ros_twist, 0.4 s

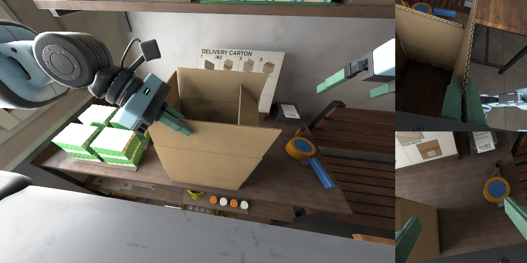R 487 -308 408, 53 0 -85, 0 -100 0, 110. L 347 62 366, 0 -77 -64, -100 0 0, 3. Base. Head 8 50. Camera 161 11 585, 63 9 -77, 15 -99 0

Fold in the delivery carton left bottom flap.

right_twist: {linear: {x: -0.005, y: 0.055, z: 0.001}, angular: {x: 0.01, y: 0.11, z: 0.00}}
right_gripper: {position: 0.070}
left_twist: {linear: {x: 0.000, y: 0.000, z: 0.000}, angular: {x: 0.00, y: 0.00, z: 0.00}}
left_gripper: {position: 0.000}
cmd_vel: {linear: {x: 0.000, y: 0.000}, angular: {z: 0.000}}
head: {pan: 0.00, tilt: 0.00}
